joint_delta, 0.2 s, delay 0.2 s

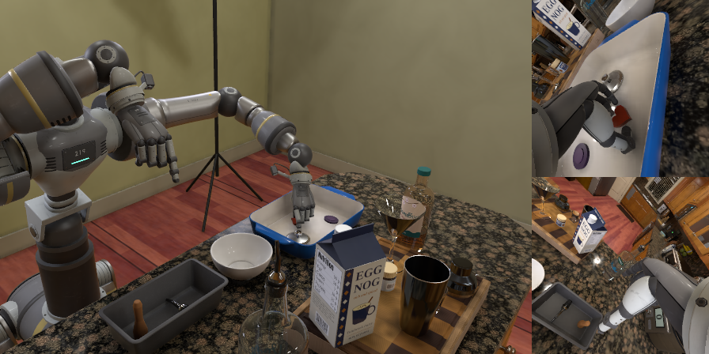R joints 137 32 -80 97 -96 97 -116, 600 -72 362, 0 0 -100, 100 0 0, 61, tips 13 -11 103, 13 89 104, 5 36 63, -9 34 55, -18 33 51. L joints -53 101 52 88 127 -46 -58, 578 430 4, 1 0 -100, -68 74 -1, 28, tips 13 -11 90, 13 -67 91, 5 -36 62, -8 -34 56, -18 -33 50. Torso joints 205. Camera 1203 -535 718, -55 71 -44, 78 62 3

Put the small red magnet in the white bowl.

R500499500499500500500501t500500500i500500500m500500500r500500500l500500500 L497501499498503502496495t500496500i500504500m500500499r500500500l501500500
